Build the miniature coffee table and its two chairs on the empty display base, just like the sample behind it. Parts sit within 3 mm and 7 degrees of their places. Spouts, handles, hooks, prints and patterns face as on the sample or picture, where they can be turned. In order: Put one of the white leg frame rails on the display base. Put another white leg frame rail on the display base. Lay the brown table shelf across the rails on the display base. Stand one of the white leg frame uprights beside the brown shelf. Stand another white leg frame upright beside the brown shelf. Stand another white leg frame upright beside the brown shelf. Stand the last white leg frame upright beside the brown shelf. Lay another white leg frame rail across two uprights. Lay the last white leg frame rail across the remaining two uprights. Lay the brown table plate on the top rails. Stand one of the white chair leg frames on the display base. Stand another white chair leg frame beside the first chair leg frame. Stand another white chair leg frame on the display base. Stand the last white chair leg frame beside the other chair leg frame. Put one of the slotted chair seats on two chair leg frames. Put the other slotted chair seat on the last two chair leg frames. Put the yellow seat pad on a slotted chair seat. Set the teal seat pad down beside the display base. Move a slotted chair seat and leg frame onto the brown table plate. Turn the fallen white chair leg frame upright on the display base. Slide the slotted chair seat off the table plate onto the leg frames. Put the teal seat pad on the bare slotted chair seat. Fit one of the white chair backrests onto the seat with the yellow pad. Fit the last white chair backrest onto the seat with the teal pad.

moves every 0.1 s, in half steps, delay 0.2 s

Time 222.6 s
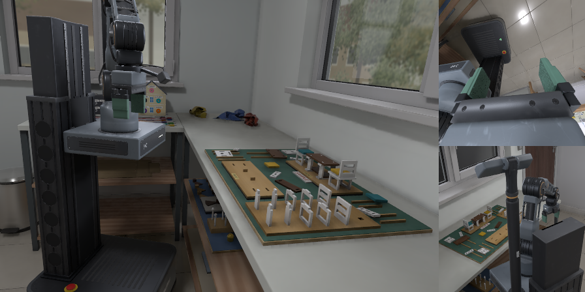C515 R443534454500600499485499401094e416447525

hold
B500500498
B500500491
B500500482
B500500472
B500500463
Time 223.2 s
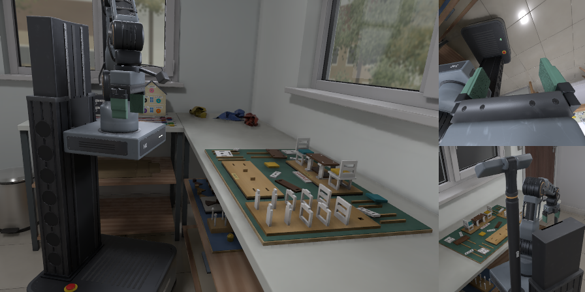C515 R442534453500600499483499401094e415447524

R498500499 B500500455
B500500448
B500500442
B500500436
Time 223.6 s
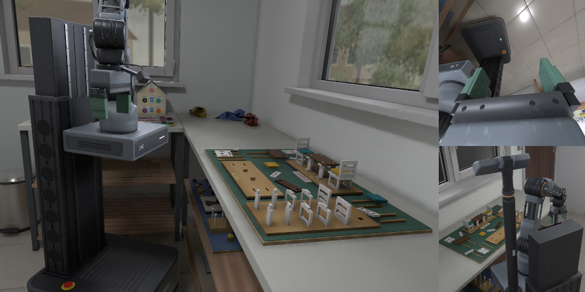C515 R431534448500600499472499404094e413447522

B500500430
B500500425
B500500421
B500500418
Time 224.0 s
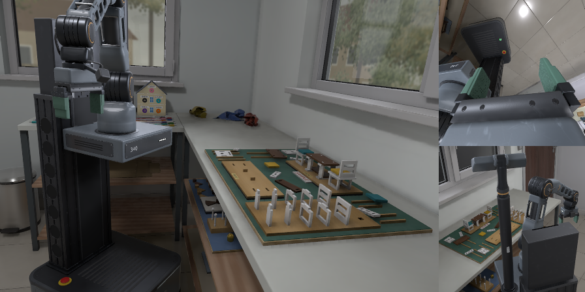C515 R412534443500600499454499411094e409447519

B500500416
B500500415
B500500415
B500500416
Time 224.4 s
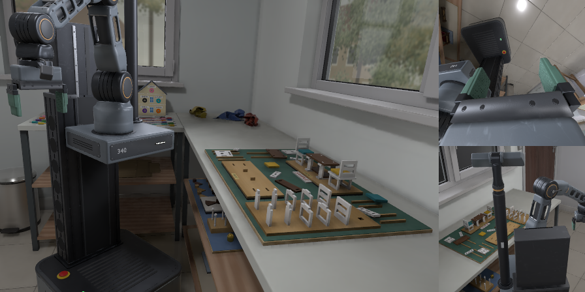C515 R387534442500600499434499425094e403447516

B500500418
B500500422
B500500426
B500500431
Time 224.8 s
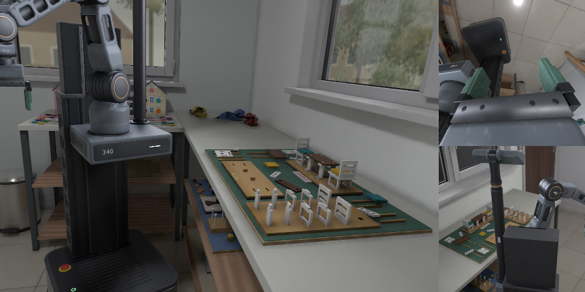C515 R363534446499600499418499443094e396447515

B500500436
B500500443
B500500450
B500500458
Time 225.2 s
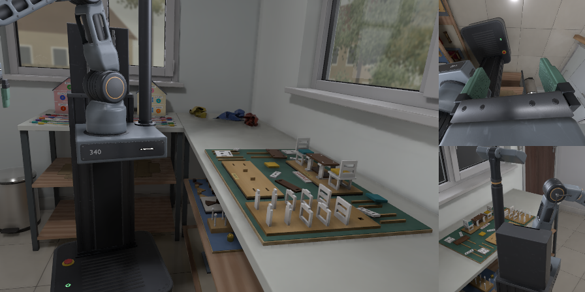C515 R344534455499600500408499461094e391447515

B500500466
B500500474
B500500483
R501500498 B500500492
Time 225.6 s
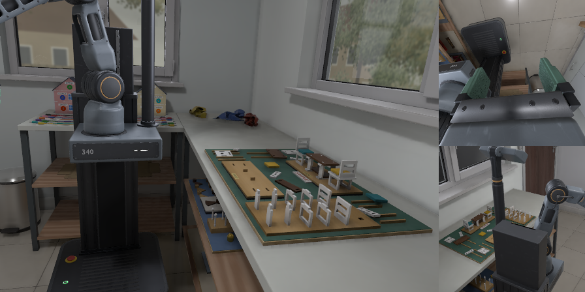C515 R334534461499600500404499472094e387447516

B504500499
B513500501
R501500498 B525500501
B536500501
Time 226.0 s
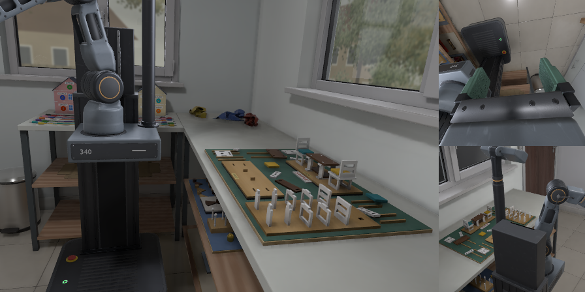C515 R332534462499600499403499474094e386447516

B546500501
B554500501
B560500500
B565500500
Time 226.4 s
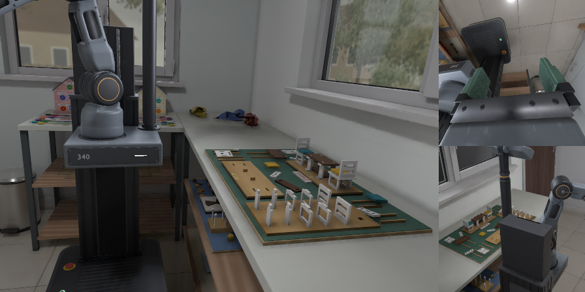C515 R337534446499600499403499474094e390447502

B567500500
B568500500
B566500500
B563500500
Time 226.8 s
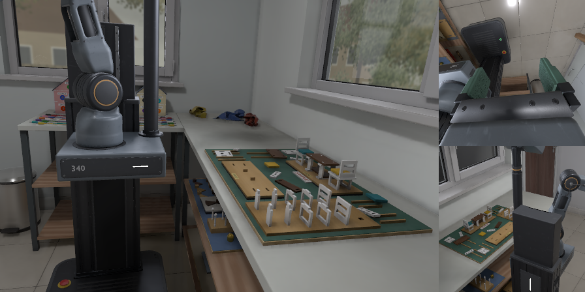C515 R344534419499600500403499474094e397447476

B557500501
B549500501
B540500501
B530500500
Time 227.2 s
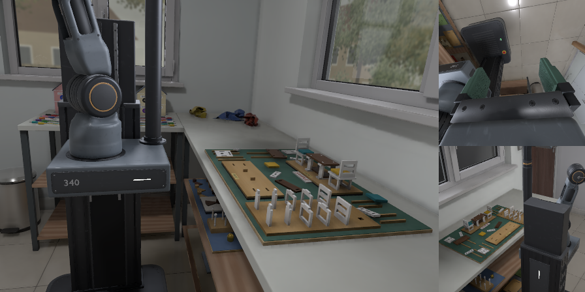C515 R352534391499600500404499474094e405447445

B519500500
B508500500
B502500503
B500500509
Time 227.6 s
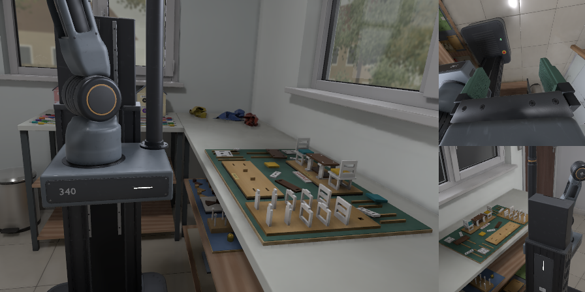C515 R354534383499600500404499474094e408447437

B500500518
B499500526
B500500533
R503500499 B500500539
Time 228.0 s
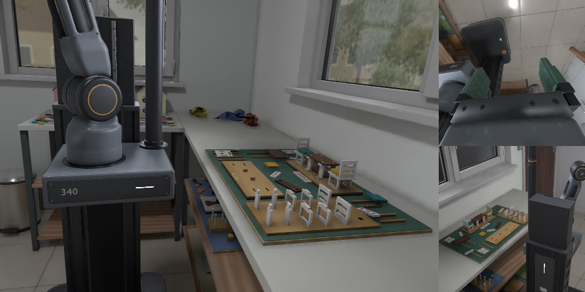C515 R357534381499600500404499470094e409447437

B500500545
B500500551
B500500556
B500500562
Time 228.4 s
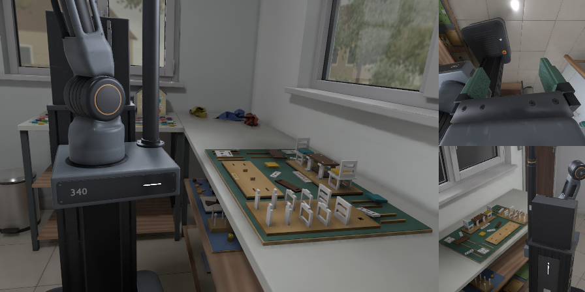C515 R368534374499600499409499459094e412447436

B500500567
B500500571
B500500575
B500500579
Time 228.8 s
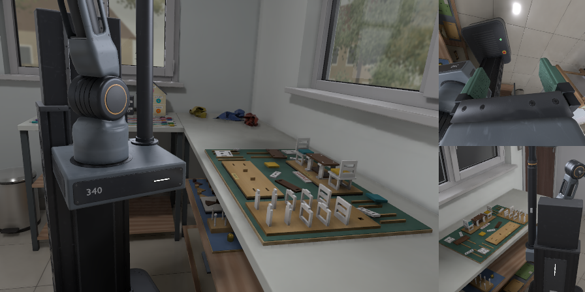C515 R385534367499600499418499443094e417447436

B500500582
B500500584
B500500586
B500500587
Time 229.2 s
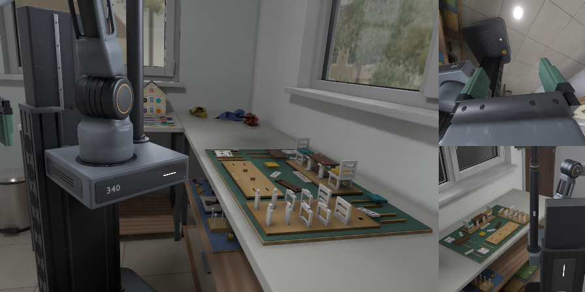C515 R409534362500600499433499425094e423447436

B500500587
B500500587
B500500586
B500500585
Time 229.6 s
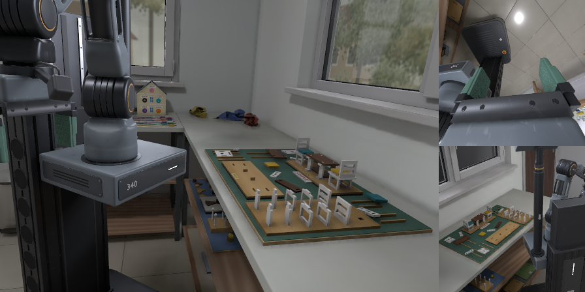C515 R438534364500600499457499410094e431447440

B500500582
B500500580
B500500576
B500500573
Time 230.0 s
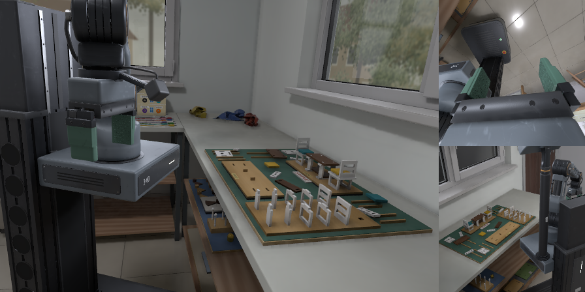C515 R458534371500600499478499403094e435447443

B500500568
B500500563
B500500558
B500500552
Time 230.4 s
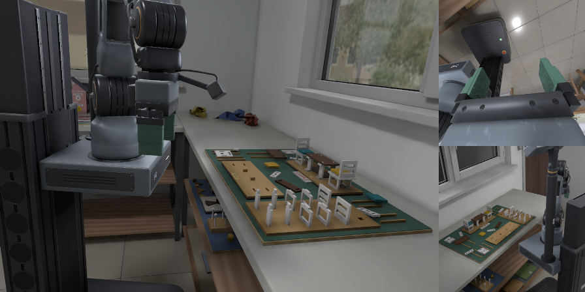C515 R477534382500600499499499400094e439447448

B500500546
B500500539
B500500533
B500500526
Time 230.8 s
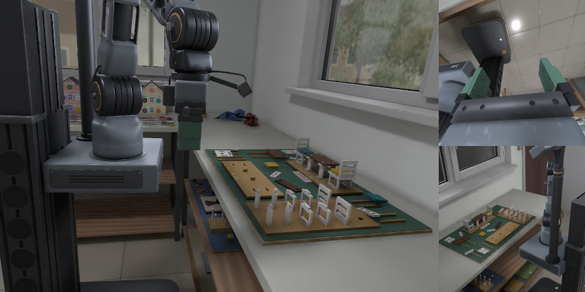C515 R488534392500600499514499401094e441447452

B500500519
R499500497 B500500512
B501500505
B510500501
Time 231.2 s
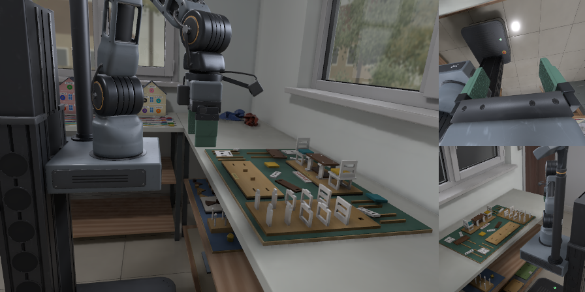C515 R493534397500600499521499402094e442447454

B525500499
B540500499
B547500499
B544500500
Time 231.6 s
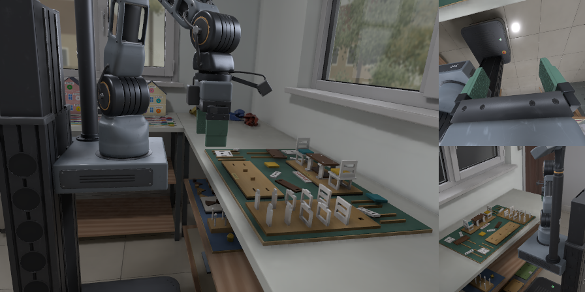C515 R500534399501600499521499402094e447447455

B532500500
B516500500
hold
hold
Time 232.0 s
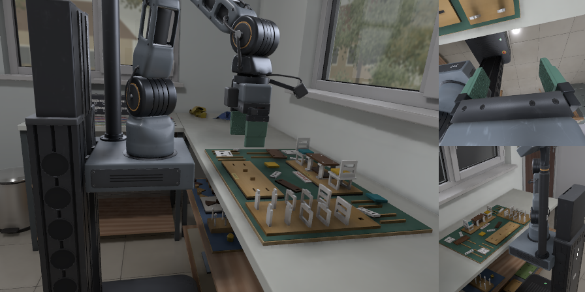C515 R516534402500600499521499402094e464447459

hold
hold
hold
R507500516500500500460
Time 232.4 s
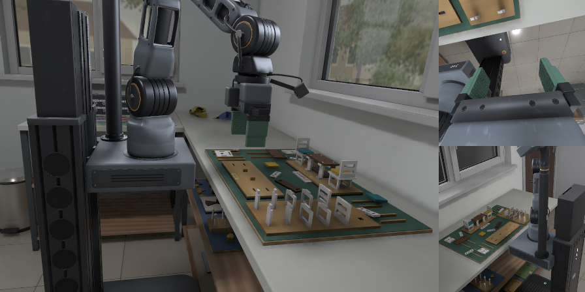C515 R516534402500600499521499402094e465447459

R515502534500502500460
R526504563500504500460
R536506585498506499460
R543506598499508497460
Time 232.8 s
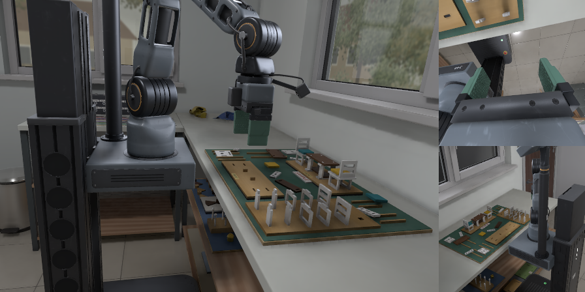C515 R519535409500600499520499402084e464446461

R545506599501510498460
R545508599501510498463
R544508601499512497500
R544508601500512496500
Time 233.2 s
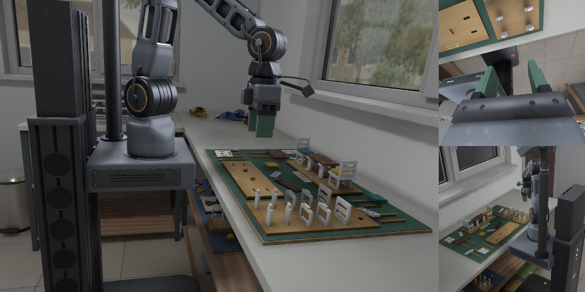C515 R529536430501600498513498401048e463446467

R544510601502510497500
R545512599501510498500
R544512601501512498500
R544510601501512498500
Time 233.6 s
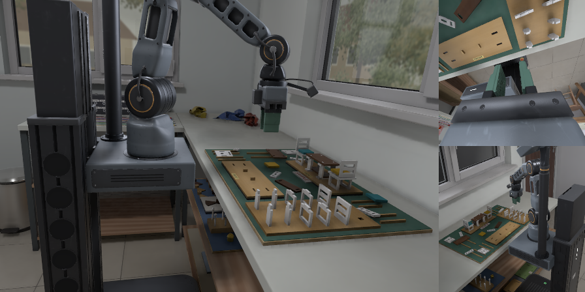C515 R537538449503600498506498400029e464446469

R546512600502510497500
R546512600500510496500
R546514600499512497500
R544514601501512498500
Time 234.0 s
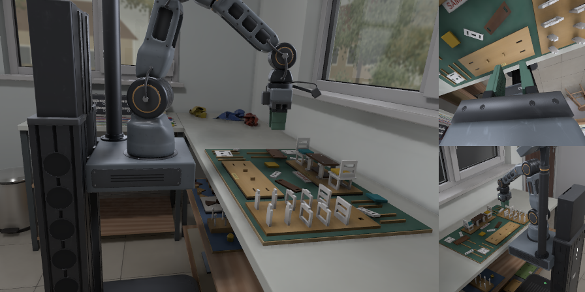C515 R546540470505600498498498400029e470447471

R545516599502510497500
R545516599502510497500
R546518600501510498500
R546520600501512498500
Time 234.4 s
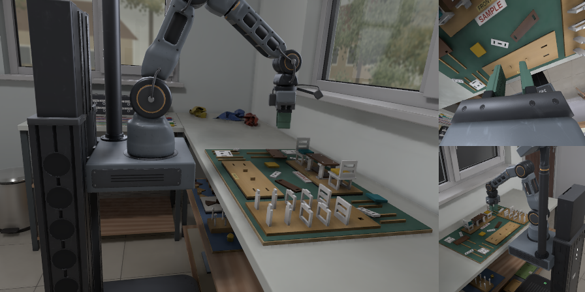C515 R555543492506600497490498401029e480450477

R545520599500512496500
R545522599500510496500
R545524599502510497500
R545528599502512497500
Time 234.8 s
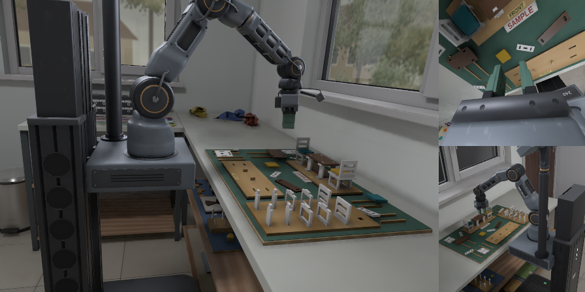C515 R565547513508600497481498402029e491456486

R544530597502512497500
R543536594501510498500
R542544591501510498500
R537556581500508496500
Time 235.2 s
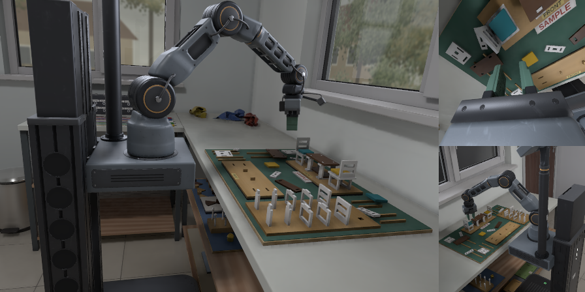C515 R574553533509600497473499404029e501466497

R529566565502506497500
R519578539501504498500
R510584515
R503572502
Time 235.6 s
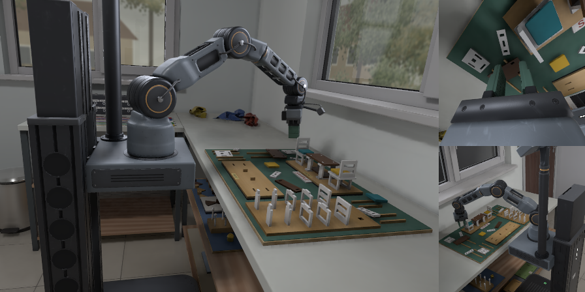C515 R580565549510599496468500405029e509481508

R501550498
R501526498
hold
hold
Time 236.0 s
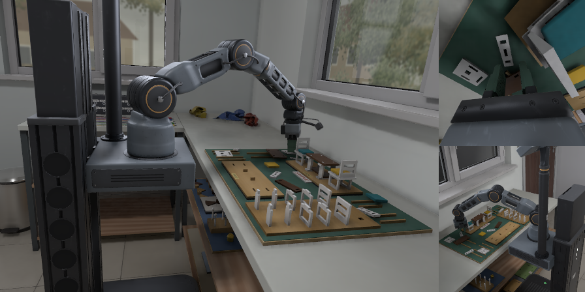C515 R581579550510599496468500405029e513490511

hold
R503506506
R507514511
R507520511
R502522504
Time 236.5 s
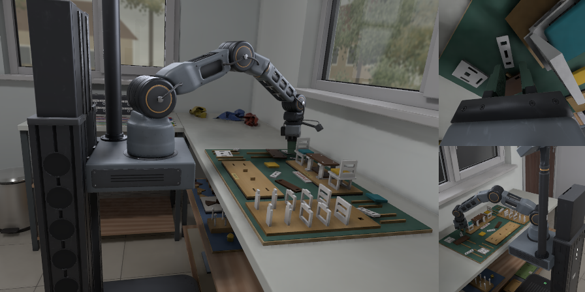C515 R582580551510599496468500405029e513491511

R500522500503500499500
R500524500501500498471
R500518500500500500500
R500510500
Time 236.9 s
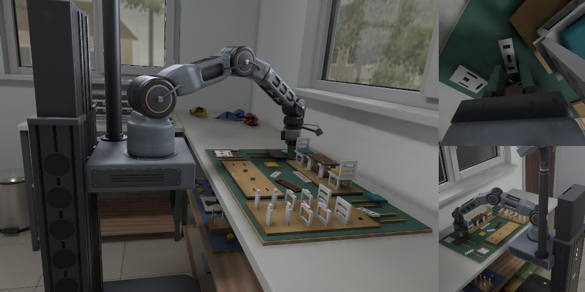C515 R582585552511599497468501405029e515495512

R500504500
hold
hold
R500486500
R500464500
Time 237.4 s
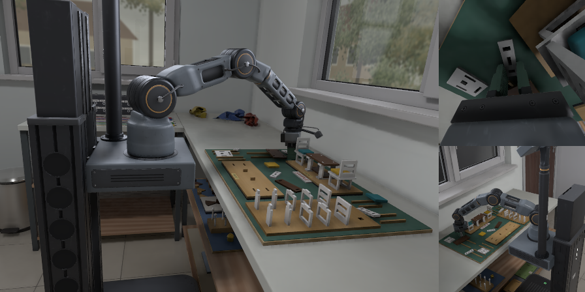C515 R582586552511599497468500405020e515497512

R500432500
R498410499
R498404496
R490412490500496500500
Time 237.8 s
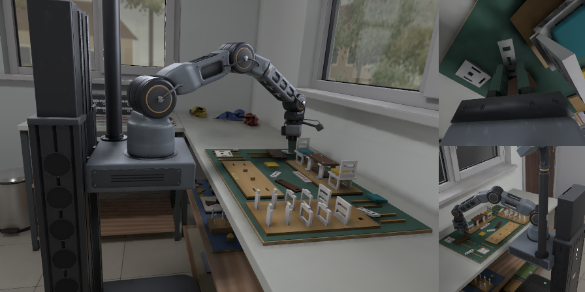C515 R582577552511599497468501405020e514493511

R470428471500488500500
R449440452500480500500
R433456436499476502500
R425470430499474502500
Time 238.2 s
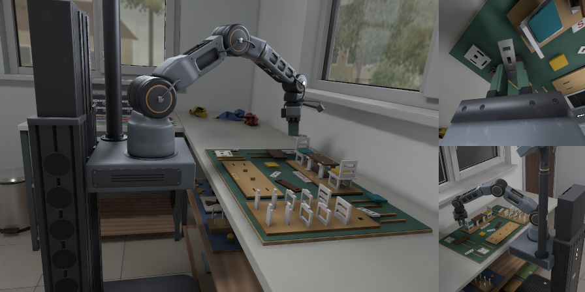C515 R578559548511599498474501404020e508480507

R423482426499474502500
R421490425499474502500
R421498425499474502500
R421502425500474500500
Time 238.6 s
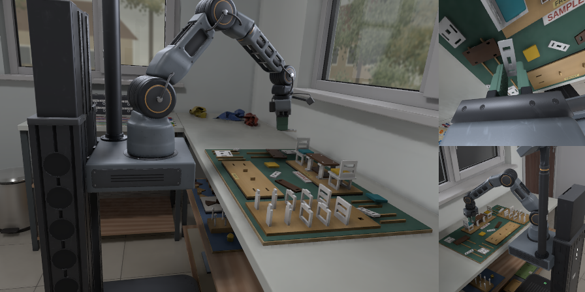C515 R562553533511599500492501400020e496462497

R421508425500474500500
R423514426500476500500
R423522429500478500500
R423530429497482501500
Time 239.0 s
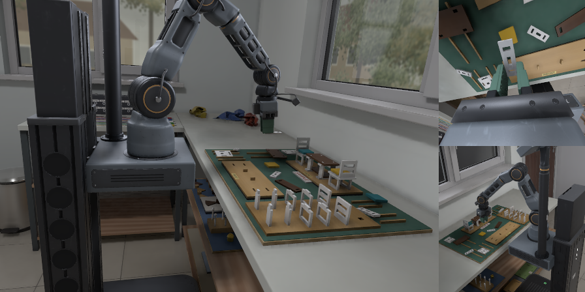C515 R545554517511599502511501401020e483452487

R429542431497490501500
R435554437
R449570452
R465580468
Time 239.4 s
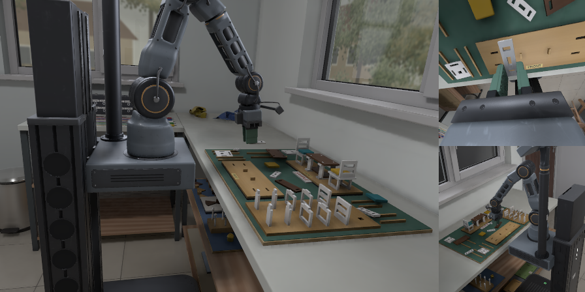C515 R530562502511599502522500402020e474448480

R484570484
R494548494
R500522500
hold
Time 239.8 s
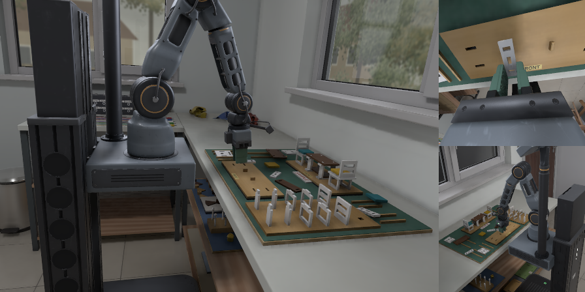C515 R523577496511599502522500402020e481451482

hold
R500500500
R500502500
R500510500
R502518501502500501500
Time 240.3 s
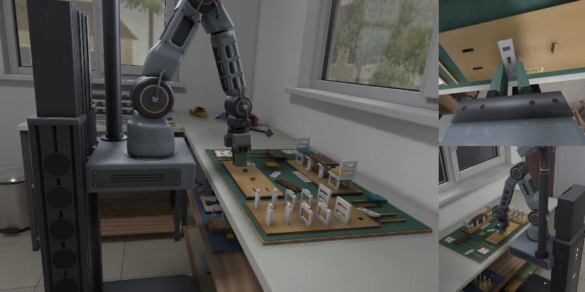C515 R523579497511599502522500402020e484452483

R501518498
R499512497
R498510499
R500514500
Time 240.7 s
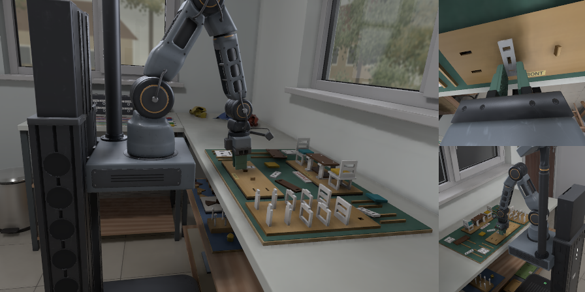C515 R524582496511599503522501402020e488454484

R500518500
R500522500
hold
hold
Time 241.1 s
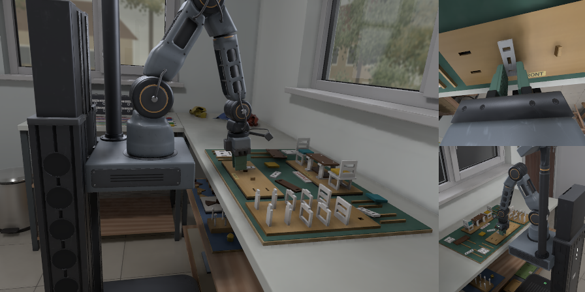C515 R523582497512599503522501402020e488454484

hold
hold
R500500500500500500511
hold
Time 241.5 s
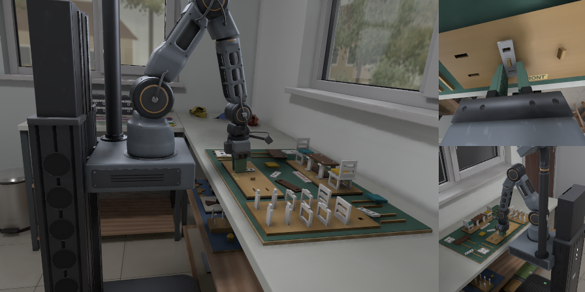C515 R524584497511599503522500402020e490456485

R500498500
hold
hold
hold
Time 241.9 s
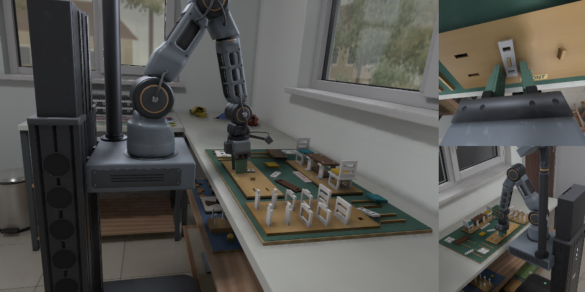C515 R524584497511599503522500402031e490455485

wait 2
R504490500500502500500
R511480501500506500540
R527480502501516503540
R539486504501528505540
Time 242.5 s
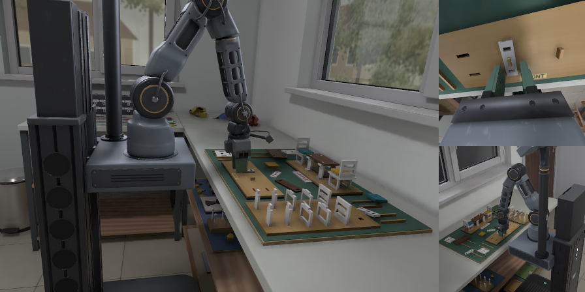C515 R524583497511599503521500402031e489455485

R550490505501534505540
R553492505501536505540
R554496506501536505539
R554498506501538505500
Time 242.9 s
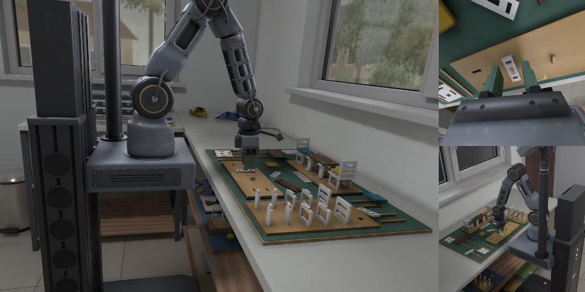C515 R533580497508600502500502400042e490455484

R554500506500538504500
R554502506500536504500
R554504506500536504500
R550506505500534504500
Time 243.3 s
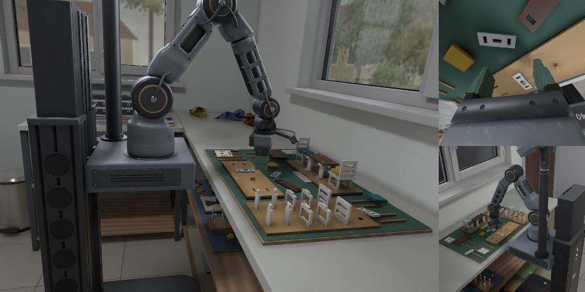C515 R544579499504600501473502404077e496459484

R539508504500526504500
R528510504499516502500
R515508502
R504502500500502500500
